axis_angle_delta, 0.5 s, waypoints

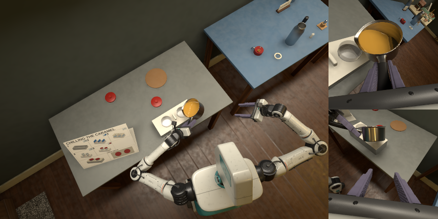R 433 -251 264, 42 52 -75, 78 -63 0, 64. L 465 44 175, 46 -66 -59, -31 -75 59, 27. Base. Camera 84 215 1630, 33 -1 -94, -25 -97 -8

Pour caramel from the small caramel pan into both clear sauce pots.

right position: 0.0 0.0 0.0
left position: 0.0 0.1 0.4; rotation: -1.00 0.07 0.01 3.2; gripper: 0.0
